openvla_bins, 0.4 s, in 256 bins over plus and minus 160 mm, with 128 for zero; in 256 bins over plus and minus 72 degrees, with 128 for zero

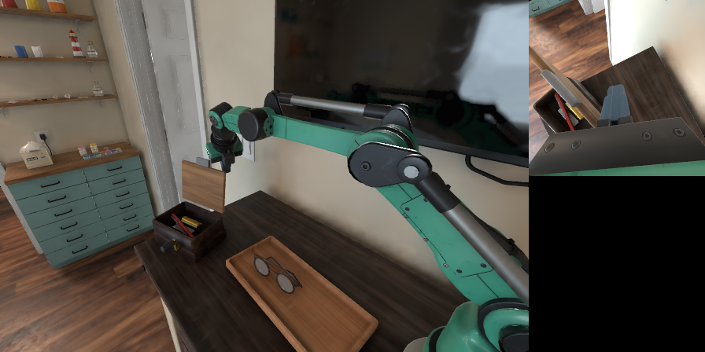R -99 -21 601, -10 54 84, 90 -30 30, 0. Camera 418, 0 -90 -44

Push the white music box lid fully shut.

122 131 119 128 129 128 1
